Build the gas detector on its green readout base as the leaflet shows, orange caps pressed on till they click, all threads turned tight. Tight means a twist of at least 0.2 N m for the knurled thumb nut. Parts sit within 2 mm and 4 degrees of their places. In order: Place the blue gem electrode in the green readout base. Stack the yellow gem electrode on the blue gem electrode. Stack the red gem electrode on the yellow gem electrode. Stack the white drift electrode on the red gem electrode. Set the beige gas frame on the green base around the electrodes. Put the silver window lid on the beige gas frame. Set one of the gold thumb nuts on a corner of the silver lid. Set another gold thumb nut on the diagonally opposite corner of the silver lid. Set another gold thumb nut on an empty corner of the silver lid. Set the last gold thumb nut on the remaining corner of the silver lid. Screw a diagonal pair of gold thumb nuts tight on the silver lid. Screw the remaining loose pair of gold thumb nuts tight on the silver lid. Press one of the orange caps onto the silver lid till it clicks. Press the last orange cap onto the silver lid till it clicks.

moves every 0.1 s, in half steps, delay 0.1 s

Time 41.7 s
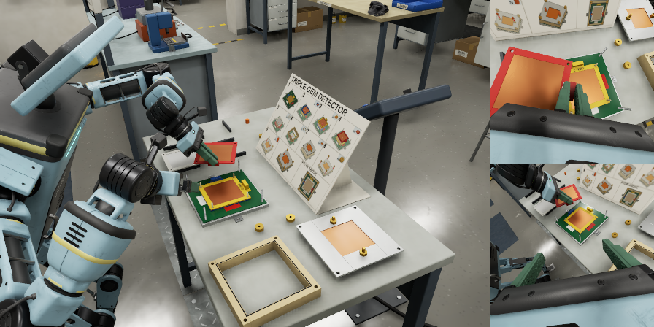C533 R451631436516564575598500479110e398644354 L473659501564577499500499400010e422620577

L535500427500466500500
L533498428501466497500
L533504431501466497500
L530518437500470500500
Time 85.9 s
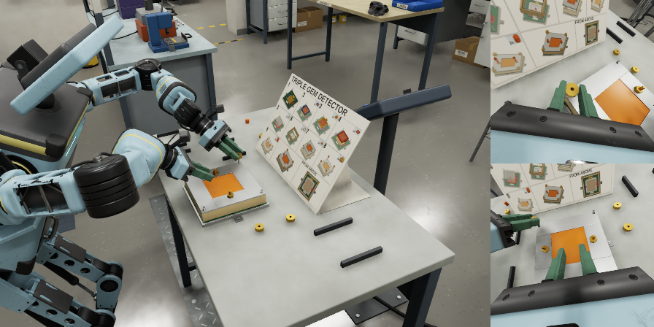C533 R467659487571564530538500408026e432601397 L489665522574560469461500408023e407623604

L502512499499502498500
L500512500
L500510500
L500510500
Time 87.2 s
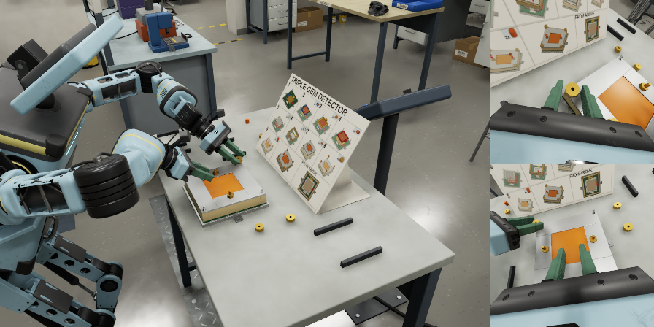C533 R467659487571564530538500408026e432601397 L490667522574559468460500408034e407625604

L500476500
L500478500
L500484500
hold
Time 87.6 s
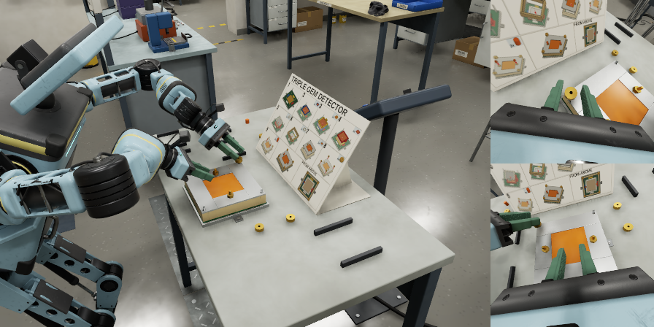C533 R467659487571564530538500408026e432601397 L490663522574559468460500408034e407622604

hold
hold
R512502488500500500516
R527504472500502500500
R546510453501504497500
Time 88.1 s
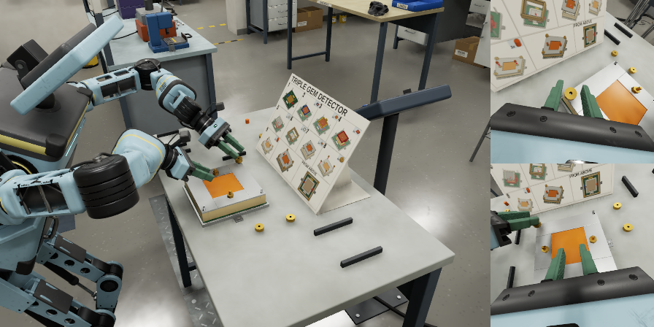C533 R468660485571564529538500408041e431602394 L489663523574559468460500408034e407622604

R560512438501506497500e480514449
R568512428501506497500e476514445
R572512426502506496500e476518449
R573514423502506496500e477522455
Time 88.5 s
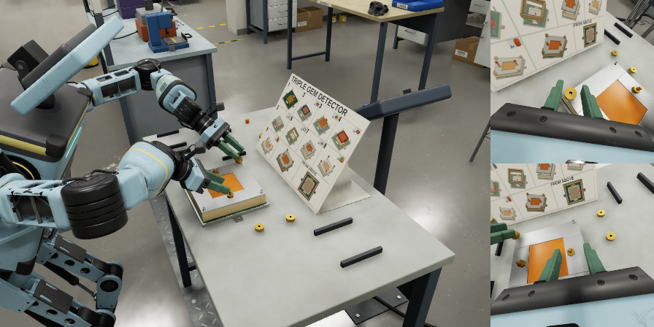C533 R482662471573563527534500406042e426606383 L489663522574559468460500408034e407623604

R570516427501506497500e481518465
R561534435501506497500e489526474 Le502492496
R545548451501506497500e497534483 L500500500
R526550473e503530493
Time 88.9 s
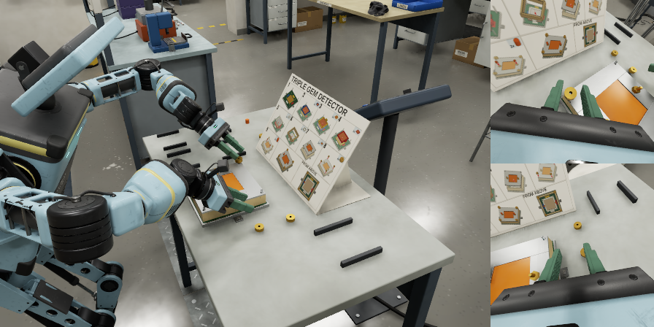C533 R497668457576561524530501405042e424611377 L490663522574559468460500408034e407621604

R508542490e503526498
R500522500e502514499
Re502502503
hold
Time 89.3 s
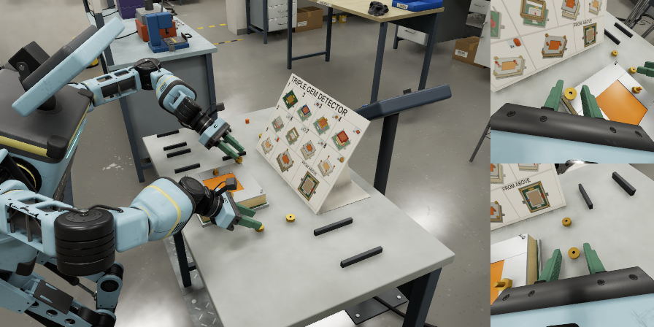C533 R499675454576560523529500404042e424615377 L490663522574559468460500408034e407621604

hold
R500502500
hold
R505506501
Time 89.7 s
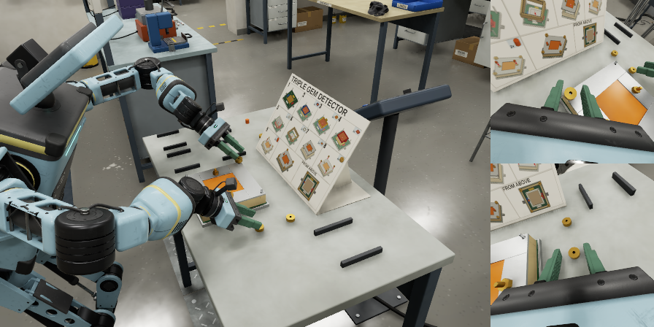C533 R499675454576560523529500404042e424615377 L490663522574559468460500408034e407621604

R514518503
R516530507
R512534504501498497500
R505528501
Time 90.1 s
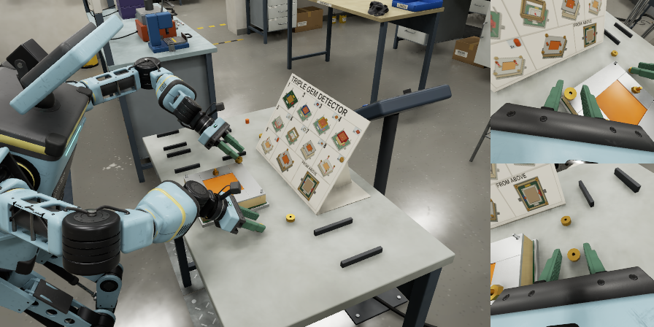C533 R502681456576560524530500404042e426619379 L490663522574559468460500408034e407621604

R502512499500500500500
hold
hold
R500500500500500500460
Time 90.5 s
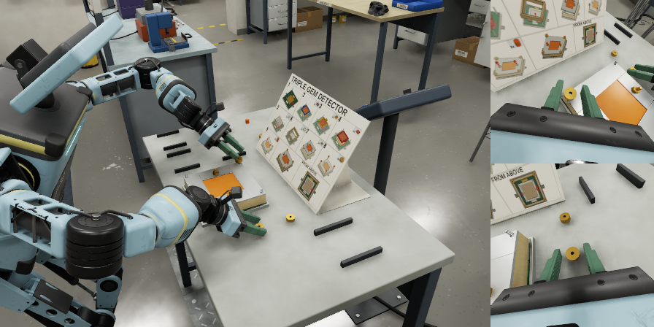C533 R502683456576560524530500404042e426620379 L489663522574559468460500408034e407621604

R500500500500500500460
R500500500500500500463
hold
hold
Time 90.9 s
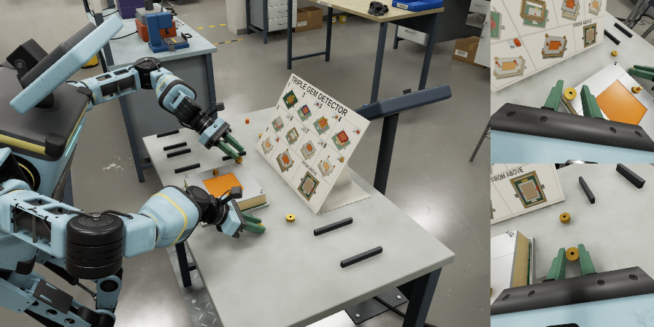C533 R502683455577560524530500404023e426620379 L490663522574559468460500408034e407621604

R498492501
R497480499
R491470496e493476493
R484466496
R484472496
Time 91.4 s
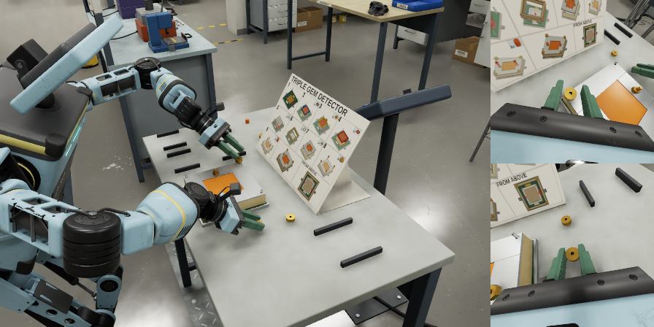C533 R500678455577560524530500404023e425616377 L490663522574559468460500408034e407622604

R488478496
R493490497
hold
hold
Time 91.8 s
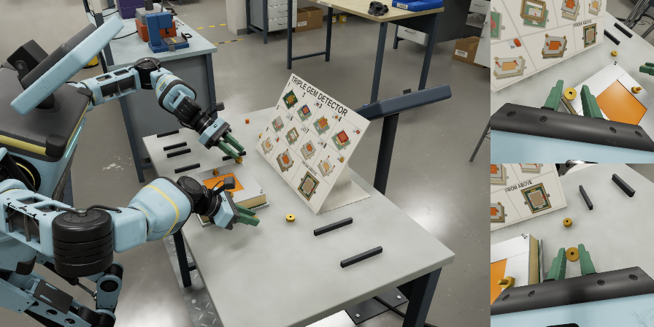C533 R498674454576560524529500404023e424615376 L490663522574559468460500408034e407621604

R500486500
R497470502500502500500
R479458508500506500500e497474502 Le500498500
R459454513500512500500e498472504
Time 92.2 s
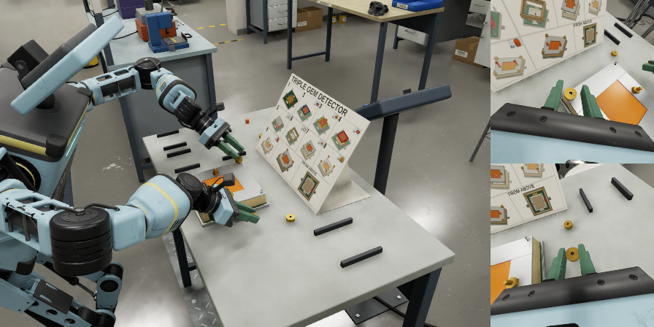C533 R497670455577560523528500404023e423611376 L490663522574559468460500408034e407621604

R438468521500518500500e506480513
R422488526500524500500e518488529
R416502528498526501500e527490544
R417498529500526500500e532490556
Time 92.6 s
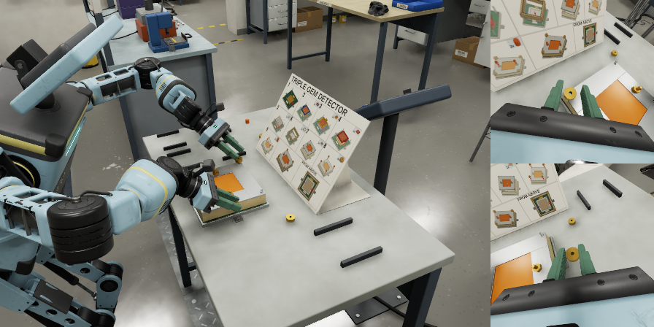C533 R483664459579560511514501401023e426608381 L489663522574559468460500408034e407621604

R421500527500524500500e532492560
R430504524500522500500e531498558
R454508516500514500500e522502548
R475512508500508500500
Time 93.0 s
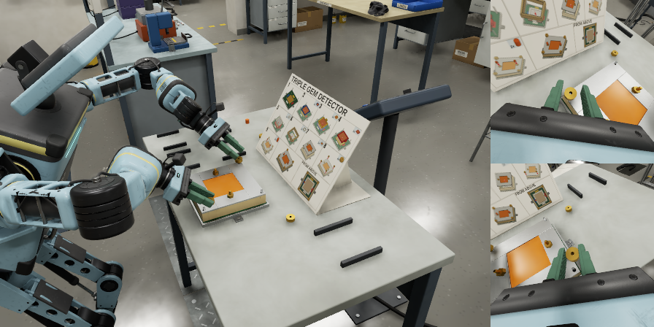C533 R466664464580559498497501400023e432607393 L489663522574559468460500408034e407621604

hold
R498504501
hold
hold
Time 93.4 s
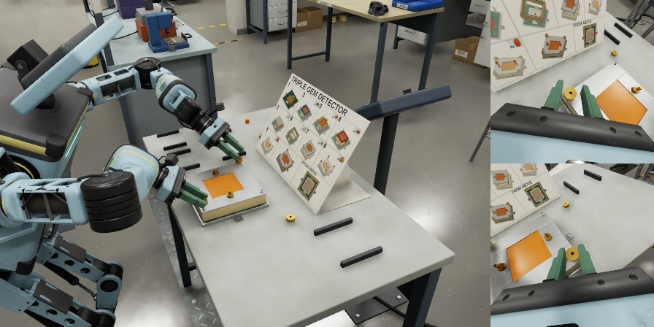C533 R464666465580559496495501400023e433608395 L490663522574559468460500408034e407621604

R500504500499500503500
R500508500
R500510500
R500512500
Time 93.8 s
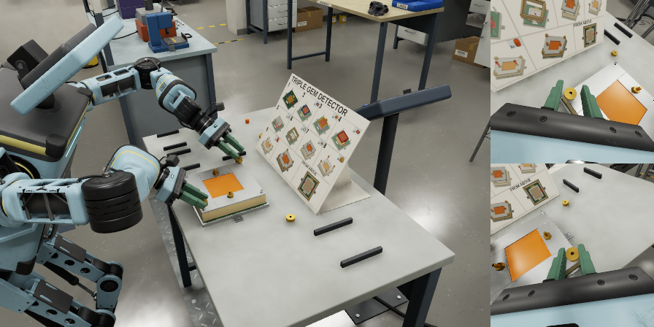C533 R464667465580560496495500400023e433609395 L490663522574559468460500408034e407621604

R500512500
R500510500
R500506500
hold
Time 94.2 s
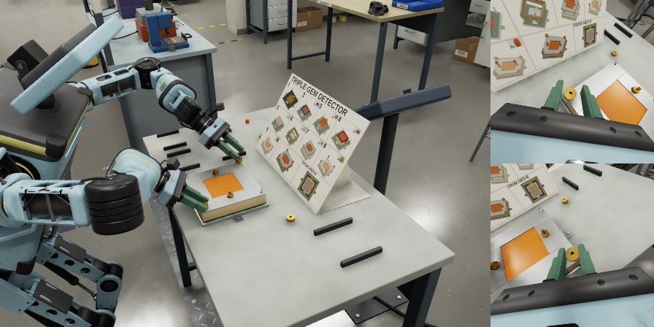C533 R464669465580560496495500400023e433610395 L490663522574559468460500408034e407621604

hold
R498502501500500500511
hold
hold
hold
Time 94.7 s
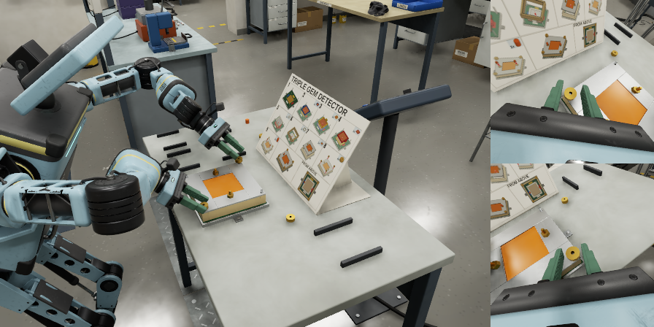C533 R464670465580560496495500400034e434610396 L490663522574559468460500408034e407621604

R502494499
R502484499
R500476500
R498474501
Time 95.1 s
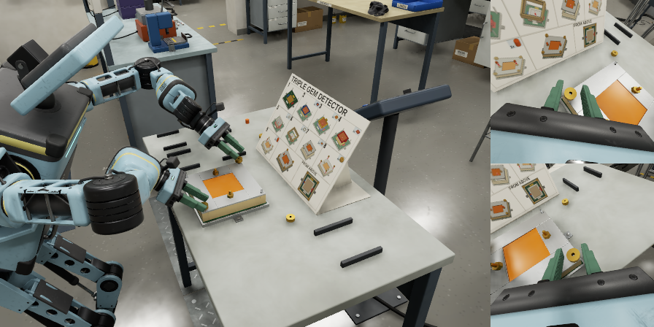C533 R464667465580560496495500400034e433609395 L490663522574559468460500408034e407621604

R500480500
hold
R500498500
hold
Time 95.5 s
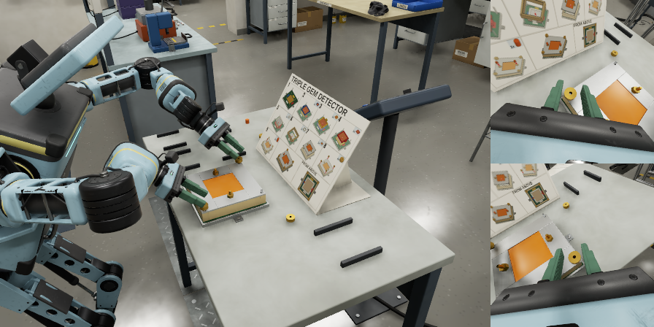C533 R464664465580560496495500400034e433607394 L490663522574559468460500408034e407621604

hold
R516502500500496500508e496496493
R537504499500494500500e493494485
R563504496500490500500
R584506496500486500500
